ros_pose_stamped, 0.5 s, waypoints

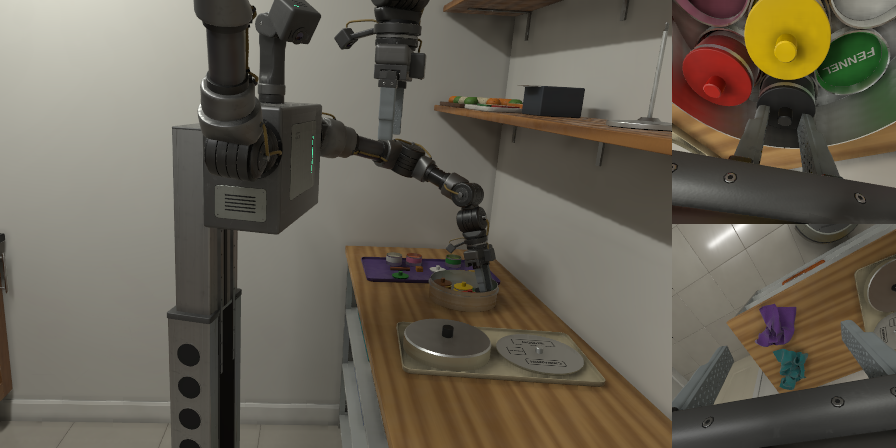R 377 -399 567, 0 0 -100, 0 100 0, 110. L 620 386 58, 30 -16 -94, 47 88 -1, 30. Base. Camera 468 -1245 624, -19 95 -24, 98 21 5
right_pose: {position: {x: 0.3769, y: -0.3994, z: 0.5666}, orientation: {x: 0.000, y: -1.000, z: 0.000, w: 0.000}}
right_gripper: {position: 0.1100}
left_pose: {position: {x: 0.6199, y: 0.3862, z: 0.0583}, orientation: {x: 0.236, y: 0.956, z: -0.044, w: 0.166}}
left_gripper: {position: 0.0305}
base: {forward: 0.0000, left: 0.0000, turn_left: 0.000}

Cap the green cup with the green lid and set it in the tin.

right_pose: {position: {x: 0.3770, y: -0.3994, z: 0.5666}, orientation: {x: 0.000, y: -1.000, z: 0.000, w: 0.000}}
left_pose: {position: {x: 0.5643, y: 0.4148, z: 0.1011}, orientation: {x: 0.204, y: 0.964, z: -0.038, w: 0.168}}
base: {forward: 0.0001, left: 0.0000, turn_left: 0.000}
